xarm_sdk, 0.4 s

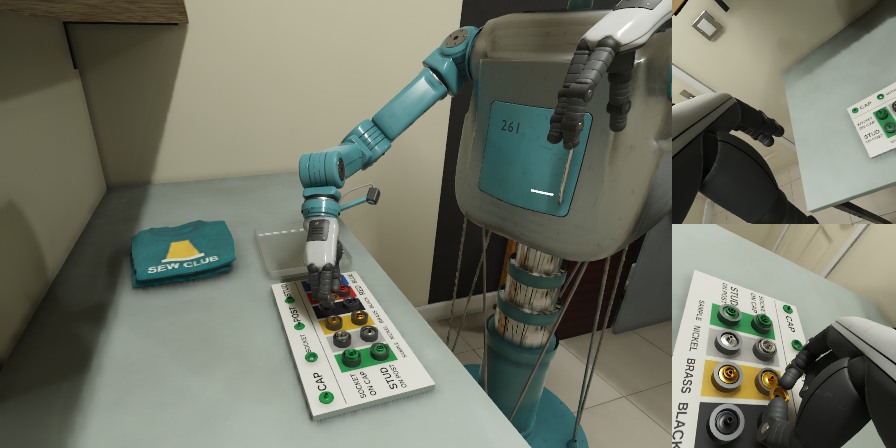R 557 -39 40, -8 13 -99, 74 67 3, 4, tips 18 32 106, 19 59 108, 6 43 69. L 398 222 350, 0 0 -100, -100 0 0, 96, tips 15 12 123, 21 -106 124, 4 -106 125. Base. Camera 866 431 429, -51 -76 -41, -83 56 0
right.set_servo_cartesian([556.7, -39.4, 39.9, 178.2, -8.7, 132.6])
right.set_gripper_position(36)
right.move_thumb(18.4, 32.2, 106.2)
right.move_index(18.7, 59.2, 108.2)
right.move_middle(6.1, 43.4, 69.1)
left.set_servo_cartesian([398.2, 221.7, 349.5, 180.0, 0.1, -90.0])
left.set_gripper_position(850)
left.move_thumb(15.2, 12.0, 123.1)
left.move_index(21.2, -105.7, 124.2)
left.move_middle(4.1, -106.2, 125.3)
base.move(0.0, 0.0, 0.0)

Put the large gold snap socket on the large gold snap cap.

right.set_servo_cartesian([572.3, -13.0, 27.5, 177.8, -8.9, 124.2])
right.set_gripper_position(14)
right.move_thumb(18.3, 33.3, 105.2)
right.move_index(19.2, 56.2, 106.9)
right.move_middle(6.1, 43.4, 69.0)
left.set_servo_cartesian([398.0, 221.6, 349.5, 180.0, 0.0, -90.0])
base.move(-0.1, 0.0, 0.0)
